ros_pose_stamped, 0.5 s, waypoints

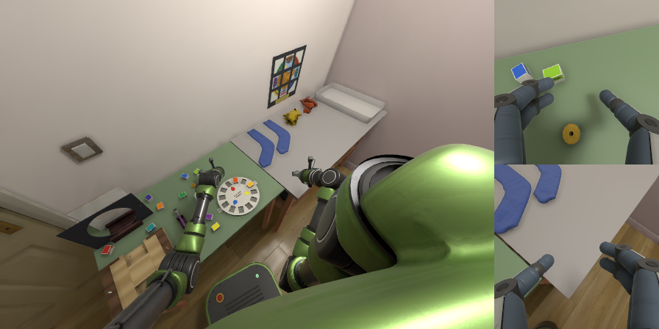R 401 -500 942, 52 -48 -71, -51 -84 19, 60, tips 0 -39 145, 12 38 147, -12 38 147. L 697 -72 836, 74 22 -63, 9 -97 -23, 60, tips 0 39 145, 12 -38 147, -12 -38 146. Base. Camera 100 -34 1610, 55 -26 -79, -43 -90 0
right_pose: {position: {x: 0.4010, y: -0.4997, z: 0.9416}, orientation: {x: 0.898, y: -0.216, z: 0.335, w: 0.188}}
right_gripper: {position: 0.0600}
right_thumb: {thumb_x: 0.0000, thumb_y: -0.0390, thumb_z: 0.1454}
right_index: {index_x: 0.0115, index_y: 0.0381, index_z: 0.1466}
right_middle: {middle_x: -0.0115, middle_y: 0.0381, middle_z: 0.1466}
left_pose: {position: {x: 0.6974, y: -0.0718, z: 0.8357}, orientation: {x: -0.903, y: 0.005, z: -0.412, w: 0.124}}
left_gripper: {position: 0.0601}
left_thumb: {thumb_x: 0.0000, thumb_y: 0.0395, thumb_z: 0.1454}
left_index: {index_x: 0.0115, index_y: -0.0376, index_z: 0.1466}
left_middle: {middle_x: -0.0115, middle_y: -0.0378, middle_z: 0.1464}
base: {forward: 0.0000, left: 0.0000, turn_left: 0.000}

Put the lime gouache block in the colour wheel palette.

right_pose: {position: {x: 0.4010, y: -0.4996, z: 0.9416}, orientation: {x: 0.898, y: -0.216, z: 0.335, w: 0.188}}
right_gripper: {position: 0.0597}
right_thumb: {thumb_x: 0.0000, thumb_y: -0.0387, thumb_z: 0.1455}
left_pose: {position: {x: 0.7496, y: -0.0135, z: 0.8363}, orientation: {x: -0.894, y: -0.115, z: -0.398, w: 0.168}}
left_gripper: {position: 0.0606}
left_thumb: {thumb_x: 0.0000, thumb_y: 0.0392, thumb_z: 0.1454}
left_index: {index_x: 0.0115, index_y: -0.0374, index_z: 0.1466}
left_middle: {middle_x: -0.0115, middle_y: -0.0376, middle_z: 0.1465}
